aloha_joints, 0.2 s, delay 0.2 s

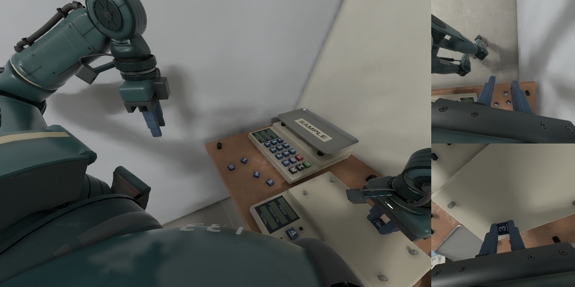R joints 114 42 -125 117 -93 78 -56, 417 -230 109, 9 -26 -96, 80 60 -8, 21. L joints 104 85 -68 134 118 -113 3, 259 320 279, -1 -1 -100, 80 60 -2, 32. Torso joints 386. Base. Camera 98 45 498, 60 39 -70, 55 -84 0
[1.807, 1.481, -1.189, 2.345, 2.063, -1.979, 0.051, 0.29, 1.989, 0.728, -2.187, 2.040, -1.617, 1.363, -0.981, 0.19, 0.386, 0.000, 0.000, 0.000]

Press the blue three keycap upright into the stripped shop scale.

[1.809, 1.480, -1.188, 2.344, 2.065, -1.980, 0.051, 0.29, 1.965, 0.605, -2.144, 2.100, -1.478, 1.450, -1.376, 0.09, 0.386, 0.000, 0.000, 0.000]
